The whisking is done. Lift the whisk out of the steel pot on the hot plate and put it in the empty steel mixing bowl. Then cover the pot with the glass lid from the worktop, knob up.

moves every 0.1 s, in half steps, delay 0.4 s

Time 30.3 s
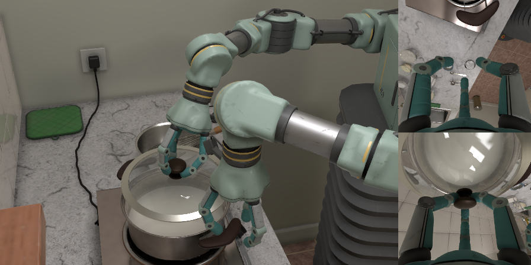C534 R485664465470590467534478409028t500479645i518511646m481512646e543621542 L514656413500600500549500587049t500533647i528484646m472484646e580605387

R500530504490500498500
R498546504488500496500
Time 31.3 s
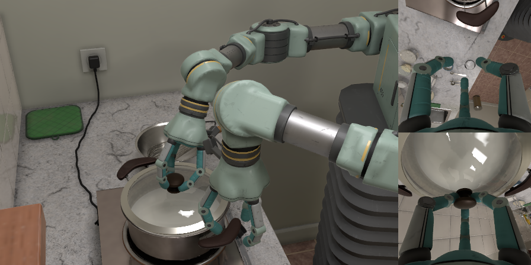C534 R484674465473588461533471410027t500479645i518512646m481512646e541630546 L514656413500600500549500587049t500533647i528484646m472484646e580605387

R504502502t501503499i491496496m508496497
Rt500499500i500499500m501500500
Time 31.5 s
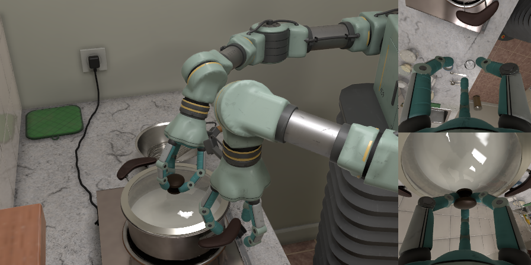C534 R484674465472588461533471410027t500479645i518512646m481512646e541630546 L514656413500600500549500587049t500533647i528484646m472484646e580605387

R504500502t500498500i501501500m499501500
R504498502t500497500i502501500m498501500
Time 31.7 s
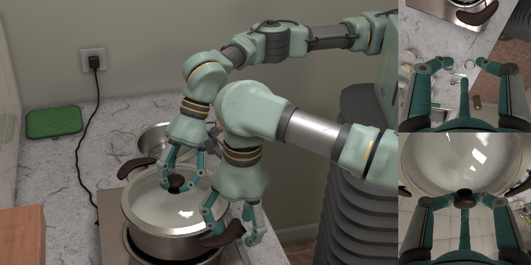C534 R484674465472588461533471410028t500479645i518512646m481512646e541630546 L514656413500600500549500587049t500533647i528484646m472484646e580605387

R504496502t500496501i503502500m497501500
R506494502t500490501i508505500m493503500
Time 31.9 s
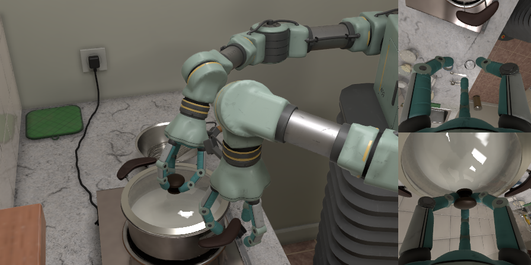C534 R484674465472588461533471410028t500479645i518512646m481512646e541630546 L514656413500600500549500587049t500533647i528484646m472484646e580605387

Rt500485501i510505500m491504500
Rt500484501
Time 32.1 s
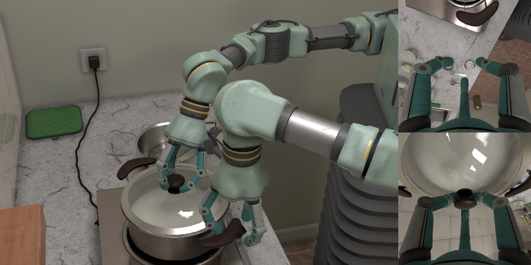C534 R484674465472588461533471410030t500478645i519512646m480513647e541630546 L514656413500600500549500587049t500533647i528484646m472484646e580605387

Rt500487501
Rt500490501
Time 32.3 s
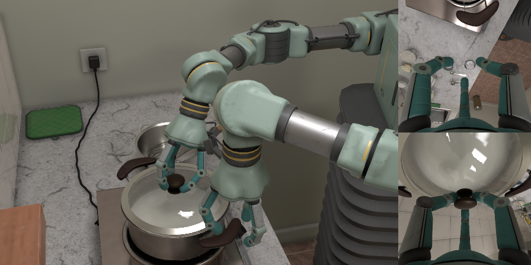C534 R484674465472588461533471410033t500477645i521513646m479514646e541630546 L514656413500600500549500587049t500533647i528484646m472484646e580605387

Rt500493502
Rt500495502
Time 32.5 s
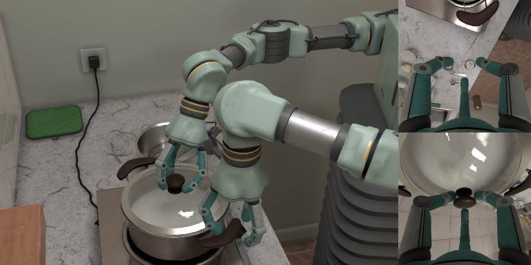C534 R484674465472588461533471410045t500471645i526516646m474516647e541629546 L514656413500600500549500587049t500533647i528484646m472484646e580605387

R504498504t500488501i507504500m493504500
R508492508t500487501
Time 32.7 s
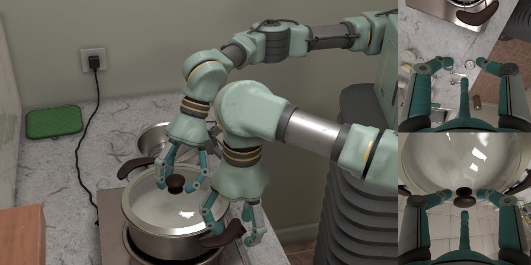C534 R484673465472588461533471410055t500463645i530517646m470517647e541629546 L514656413500600500549500587049t500533647i528484646m472484646e580605387

R512484512t500488501
R516474514
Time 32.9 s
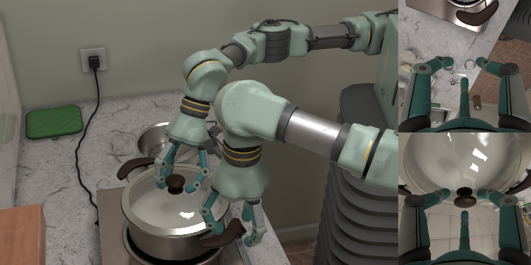C534 R484673465472588461533471410057t500461646i531518646m470518647e541629546 L514656413500600500549500587049t500533647i528484646m472484646e580605387

R522458518t500503500
R533438525t500508499
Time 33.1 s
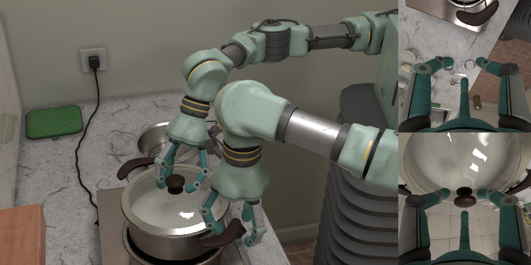C534 R484673465472588461533471410060t500459646i532518646m468518647e541629546 L514656413500600500549500587049t500533647i528484646m472484646e580605387

R547424535t500508499
R561420545
